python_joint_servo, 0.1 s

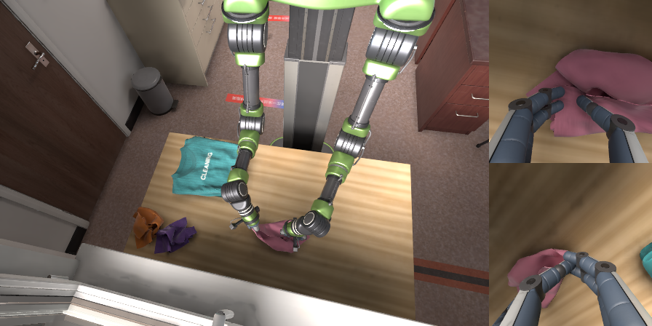R joints -2 11 96 30 -77 132, 586 -148 873, 6 0 -100, -63 -77 -4, 0, tips 0 -1 143, 12 -1 145, -12 4 147. L joints -14 20 72 38 -79 107, 579 26 798, 0 1 -100, 10 -99 0, 17, tips 0 18 146, 12 -17 147, -12 -17 147. Torso joints 648. Base. Camera 840 14 2022, -41 -20 -89, -22 97 -11
right.servo_j([-0.038, 0.192, 1.680, 0.520, -1.338, 2.297])
right.gripper.move(0.000)
right.move_thumb(0.000, -0.001, 0.143)
right.move_index(0.012, -0.001, 0.145)
right.move_middle(-0.012, 0.004, 0.147)
left.servo_j([-0.251, 0.344, 1.261, 0.657, -1.372, 1.865])
left.gripper.move(0.017)
left.move_thumb(0.000, 0.018, 0.146)
left.move_index(0.012, -0.017, 0.147)
left.move_middle(-0.012, -0.017, 0.147)
torso.move(0.648)
base.move(0.000, 0.000, 0.000)

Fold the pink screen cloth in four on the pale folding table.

right.servo_j([-0.038, 0.193, 1.679, 0.520, -1.338, 2.298])
right.move_thumb(0.000, 0.025, 0.126)
right.move_index(0.012, -0.021, 0.132)
right.move_middle(-0.012, -0.020, 0.132)
left.servo_j([-0.251, 0.344, 1.256, 0.658, -1.370, 1.862])
left.gripper.move(0.008)
left.move_thumb(0.000, 0.013, 0.146)
left.move_index(0.012, -0.012, 0.147)
left.move_middle(-0.012, -0.012, 0.147)
